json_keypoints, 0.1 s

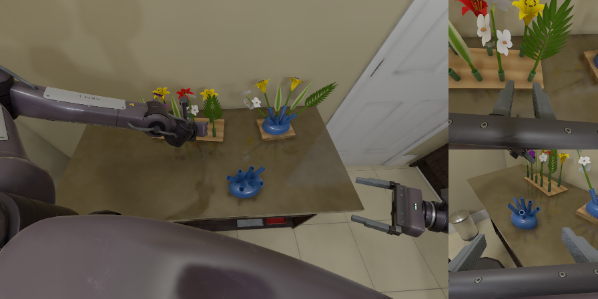R 390 -289 247, 16 91 -38, 98 -17 0, 110. L 546 256 201, 73 8 -68, 15 -99 4, 26. Base. Camera 122 20 746, 53 16 -83, 29 -96 0
{"right": {"points": [371.0, -398.2, 291.7, 326.2, -277.5, 246.7, 454.2, -299.9, 246.7]}, "left": {"points": [458.9, 246.6, 282.8, 549.7, 233.5, 202.1, 542.9, 278.6, 200.1]}, "base": [0.0, 0.0, 0.000]}

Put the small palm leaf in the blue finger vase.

{"right": {"points": [371.5, -398.6, 291.6, 326.7, -277.8, 246.6, 454.7, -300.3, 246.6]}, "left": {"points": [496.8, 210.0, 254.9, 586.3, 210.4, 171.8, 573.6, 254.3, 171.0]}}
